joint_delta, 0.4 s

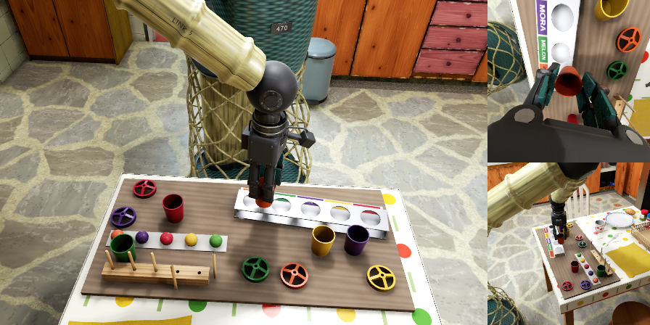R joints 133 40 34 126 -76 -52 16, 593 -201 821, 1 1 -100, 75 -66 0, 42. Torso joints 531. Camera 1096 -445 1401, -68 26 -68, 35 94 2

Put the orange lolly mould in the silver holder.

R500523485536459500420498
